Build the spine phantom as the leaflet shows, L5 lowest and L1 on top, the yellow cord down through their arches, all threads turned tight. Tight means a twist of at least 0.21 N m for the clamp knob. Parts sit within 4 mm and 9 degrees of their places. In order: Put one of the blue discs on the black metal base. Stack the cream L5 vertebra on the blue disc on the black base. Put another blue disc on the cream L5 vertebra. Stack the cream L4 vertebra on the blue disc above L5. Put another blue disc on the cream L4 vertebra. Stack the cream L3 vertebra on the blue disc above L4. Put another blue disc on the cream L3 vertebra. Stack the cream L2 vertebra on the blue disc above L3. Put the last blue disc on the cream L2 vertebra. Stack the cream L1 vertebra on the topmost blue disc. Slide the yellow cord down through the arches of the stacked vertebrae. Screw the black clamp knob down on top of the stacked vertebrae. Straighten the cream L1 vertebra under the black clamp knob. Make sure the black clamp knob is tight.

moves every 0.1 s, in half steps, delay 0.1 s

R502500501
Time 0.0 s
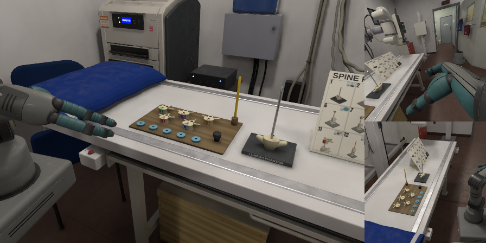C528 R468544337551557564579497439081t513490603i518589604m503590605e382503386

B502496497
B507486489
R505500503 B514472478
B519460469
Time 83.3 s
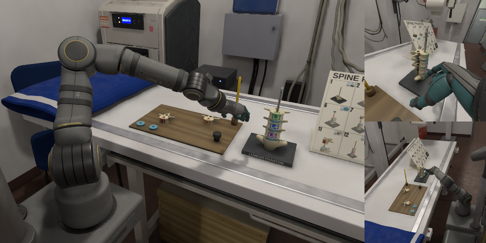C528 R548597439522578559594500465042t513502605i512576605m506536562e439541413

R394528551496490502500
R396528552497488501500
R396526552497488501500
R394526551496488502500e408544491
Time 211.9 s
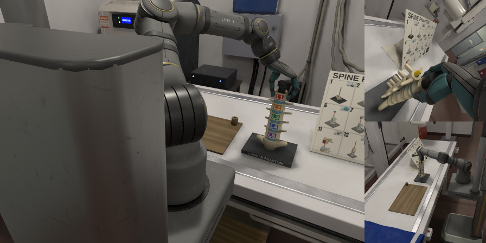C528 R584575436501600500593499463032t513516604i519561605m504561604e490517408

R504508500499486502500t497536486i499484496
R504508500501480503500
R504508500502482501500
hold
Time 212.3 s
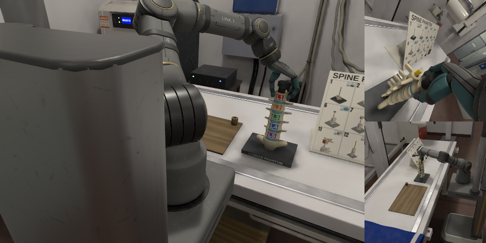C528 R584575436500600500595500470032t513516604i520561605m504561604e490515407

hold
hold
R504508500499492502500
R504508500499482502500t496536486
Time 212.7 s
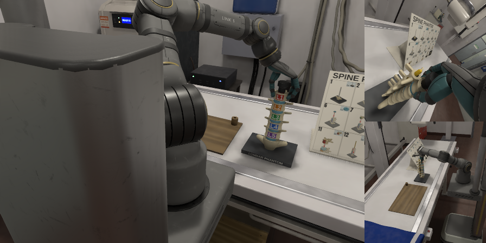C528 R584575436501600501596499472032t513516604i520561605m504561604e489515406

R504508500499480502500
hold
R500506507502494501500t507529489i498485496m501487496
Rt516521493i498484496m500486496
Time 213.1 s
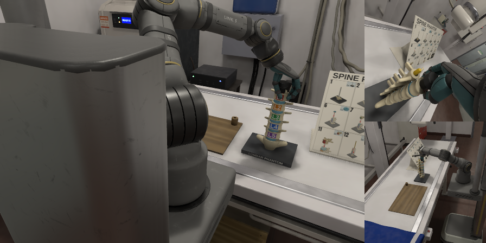C528 R585575435501600500598499480009t498534598i520557604m505555603e490512404

R495504511t516510498i498488497m499490497
R501502503500500500500t515506501i498490498m499492498
hold
R500502507t514507499
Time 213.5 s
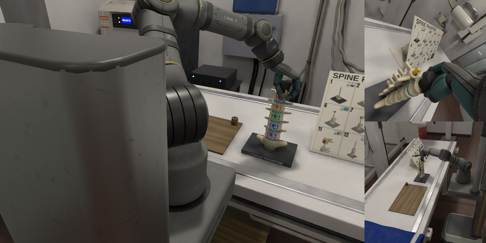C528 R585575434502600501598499480008t500534599i521557605m505552603e489512404

Rt513511498i498487497m500494499
hold
Rt512511498
R498504515501512503500t511505500i498492498m500500499
R495506518501530503500t510489504i499503500m500512502
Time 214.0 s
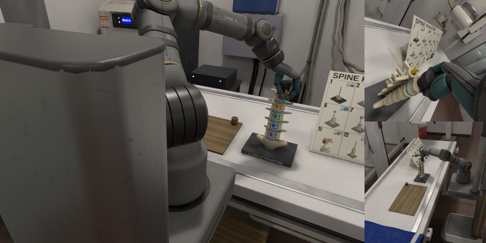C528 R585575434501600500598499479005t502535600i521557606m505548603e489512404

R494506520501532503500t507475504i499514500m500523502
R495502518t507471504i500516500m500523502
R500488512t510474501i500514499
R502476501t511484500i500506500
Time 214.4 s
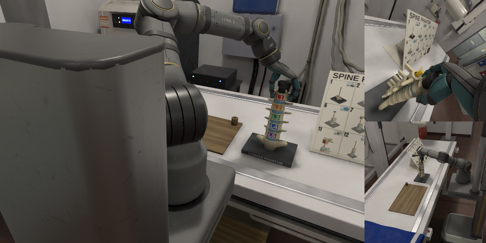C528 R584575437500600501594500465047t507511604i520571606m505570605e490516407

R497454493t505495500i500501500
R490434489t502502500
R477424476t499504500
R460426458
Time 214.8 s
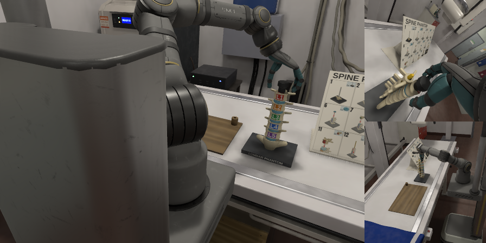C528 R583565435500600501593500465058t514503604i520574606m505574605e489513405

R455440452
R460456458
R473472471
R486486484
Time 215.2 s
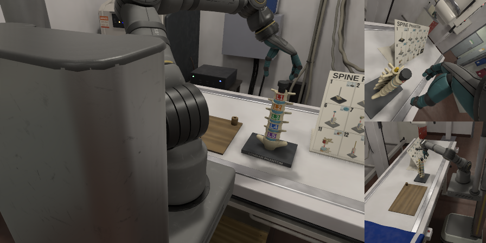C528 R575555427500600501594500465057t513505604i520574606m505574605e482507397

R495494492
R499498497
hold
hold
hold
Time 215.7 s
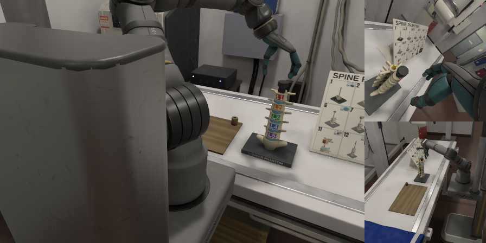C528 R574553426500600501593500464057t513505604i520574606m505574605e479506395

R509502508500498500500t500505500i500498500m500496500
R518504516500494500500t500506500i500497500m500495500
R533506530500488500500i500497500m500495500
R544508542500482500500i500496500
R544514542500482500500t500503500i500499500
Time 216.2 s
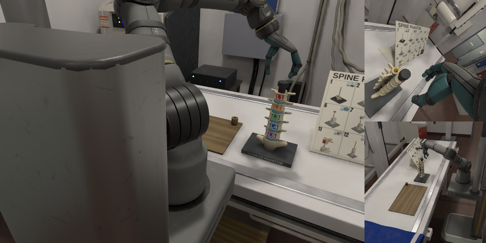C528 R577554429500600500595500468048t513509604i520571606m505569605e482506396

R538518536500484500500t500514498i499494499m500493498
R525524523500490500500t500502500i500499500m500499500
R515530514t499497500i500499500
R506534506500498500500
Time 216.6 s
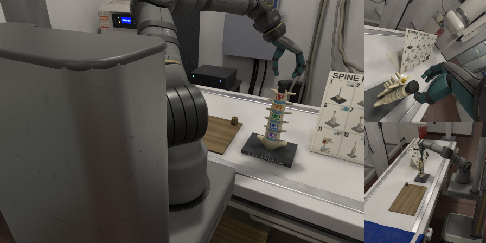C528 R584557436500600500597500478035t513518604i520567605m505565604e490507400

R503532502
R500524500m500501500
R501514498
R500506500
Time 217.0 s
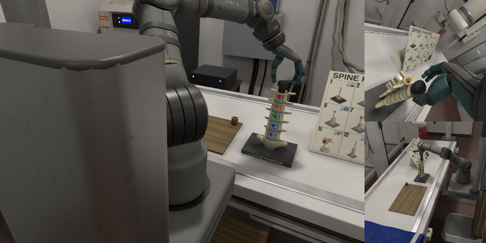C528 R585563437500600500598500478044t512511604i520568606m505567605e490509401

hold
hold
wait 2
R503500499500504500500t500506501i500494500m500494500e497510508
R503500499500508500500t500511501i500489500m500489500
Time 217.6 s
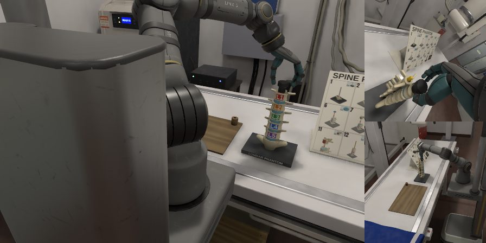C528 R584564437500600500598500478044t512511604i520568606m505568605e490509402

R503500499500510500500t500512500i500488500m500488500
R501500498500512500500t500512500i500491500m500489500
R501500498500520500500t501508498i499496499m500497499
R501500498500528500500t502522492i498491496m500492495
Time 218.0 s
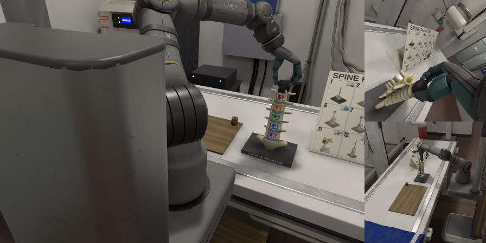C528 R584564437500600500596500473026t512519605i520557606m505557606e490511403

R501500498500522500500t504534485i498484494m499486492
Rt506535484i498483494m499484492
Rt507536484i497481494m499482493
Rt507535484
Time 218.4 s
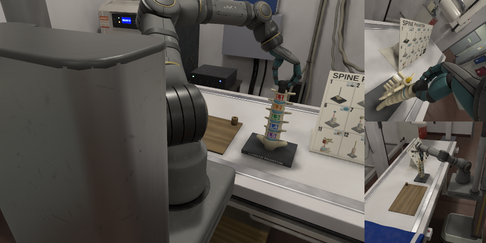C528 R584564437500600500592500461023t510522604i521557605m505557605e491514406

Rm500482492
Ri497481493
hold
R503502499500508500500
R503506499500524500500t507536483i497482493
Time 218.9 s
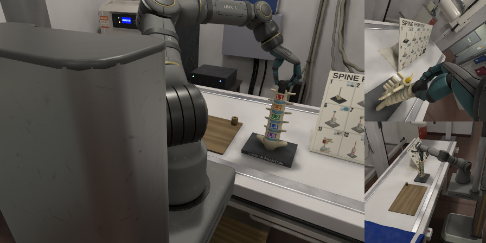C528 R584564437500600500592500460023t511521604i521556605m507557605e491514406

R503510499500528500500
R501512498
R501514498t511536483m497482492
hold
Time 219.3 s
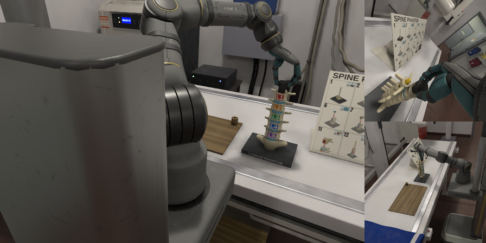C528 R584565437501600500586499449022t508521604i521555605m507557605e493517408

R501512498501502503500
hold
hold
R501512498499504502500t513536483
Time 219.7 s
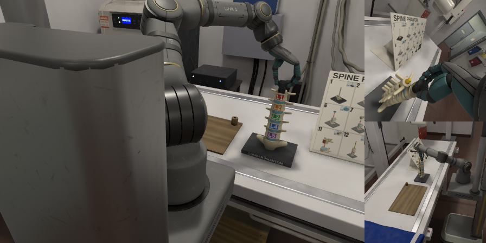C528 R584565437500600500586500448022t509522604i522555605m505557605e493517408

R501512498499512502500
R501510498500518500500
R501510498500516500500
hold
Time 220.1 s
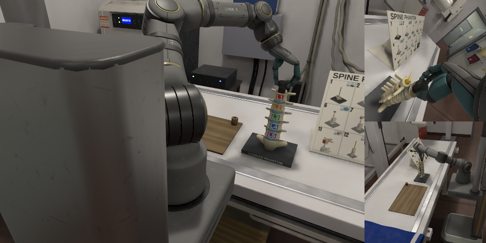C528 R584565437500600500583500444022t509522604i522556605m504557605e494518409

Rt513536483i495481493
hold
hold
R501510498499504502500
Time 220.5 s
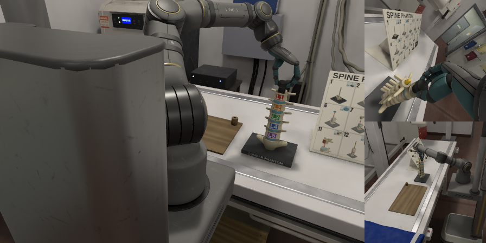C528 R584565437501600500581500441022t509522604i520556605m504557605e494519409

R502510497499508502500t514536483
R502510497499510502500
hold
R501512498
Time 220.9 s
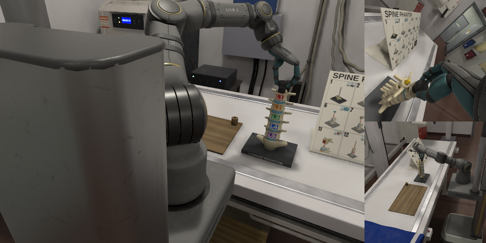C528 R584565437500600500579500439022t510521604i520556605m504557605e495519410

hold
hold
R503500499500500500500t514536482
hold
hold
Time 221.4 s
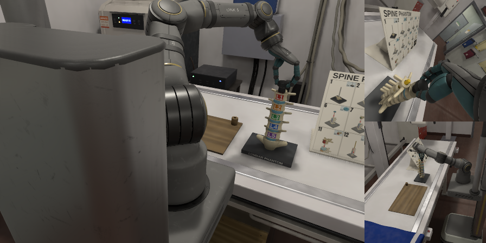C528 R584565437500600500579500439022t510521604i520556605m504557605e495519410

hold
R503500499500500500500
hold
hold
hold
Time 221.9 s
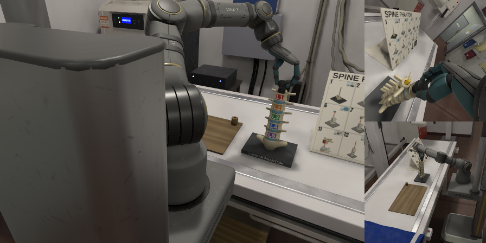C528 R584564437500600500580500439022t510522604i520556605m504557605e495519409

R503506499499476502500t511527490i498485495m501487495
R502510497499450502500t504508498i499496499m500496499
R502508497500454500500t499500500i500501500m500501500
R503502499t497499500i500501500m500502500
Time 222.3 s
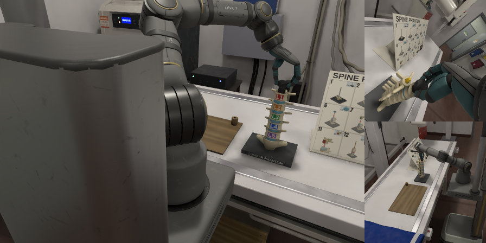C528 R584565436500600500590500456024t514520604i520557605m504556605e493516407

R503492502498494499500t496499500i500501500m500503500
R503474499t498499499i500502500m500503500
R497448493t500495499i500506500m500506500
R487428487t501490499i500509500m501510500
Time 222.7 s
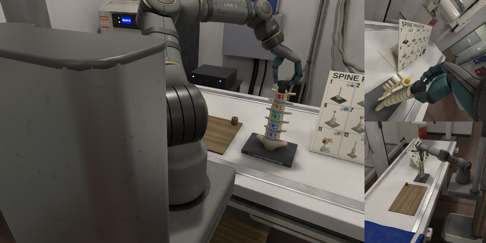C528 R585562436501600500592499461030t510517604i520560605m504560605e491513405

R471422472t502493500i500507500m501507500
R457430456t502497501
R454446454i500501500
R463462462
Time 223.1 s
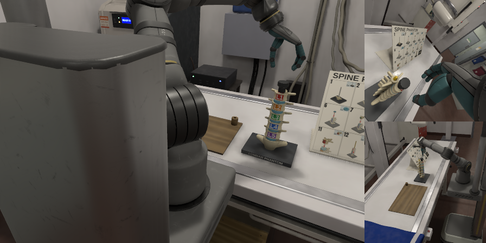C528 R578548430501600500592499461045t512510604i520568605m505568605e487507399

R477478476499500502500
R490488486e487500494
R496494495
hold
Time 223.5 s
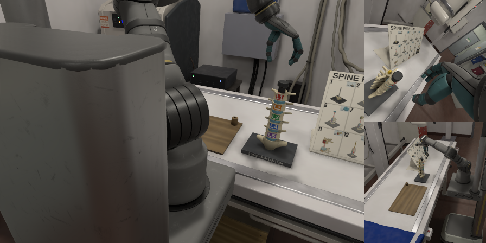C528 R574544426500600500592500461044t513511605i520568605m505568605e481504394

hold
hold
hold
hold
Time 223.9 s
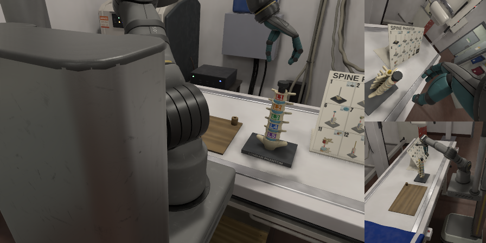C528 R574544426500600500592500461044t513511605i520568605m505568605e481505395

hold
hold
hold
hold
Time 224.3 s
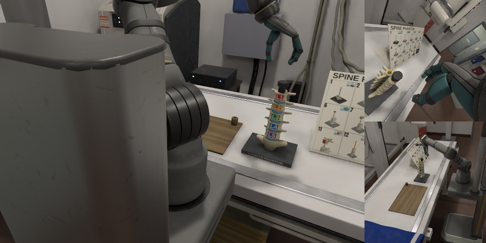C528 R574544426500600500592500461044t513511605i520568605m505568605e481505395

R503500499
done
